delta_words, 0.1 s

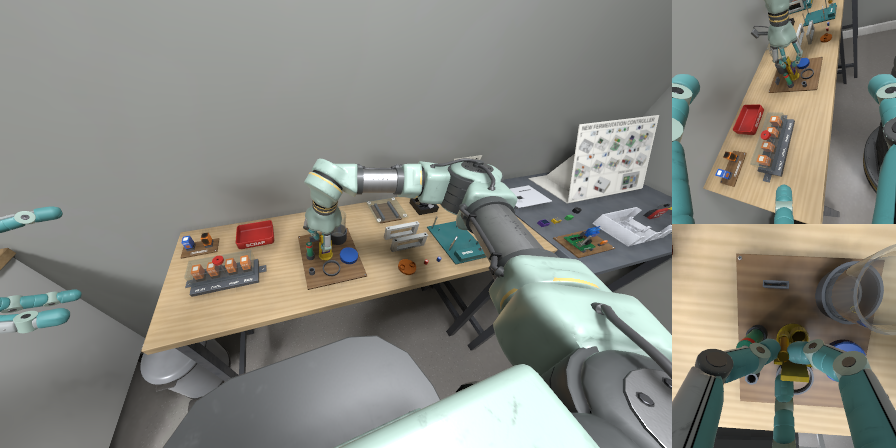R -42 490 450, -10 97 22, 97 15 -21, 19, tips 0 -12 147, 8 7 146, -25 15 146. L -372 258 167, 70 42 58, 67 -9 -74, 142, tips 0 82 147, 71 -41 147, -71 -41 147. Base. Camera 581, 0 70 72, 100 0 0

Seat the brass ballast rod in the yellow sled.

R down 7 near 1 tipaway 0 close 14t500504498i494493496m500500500 L right 0 tipaway 0 B500500500
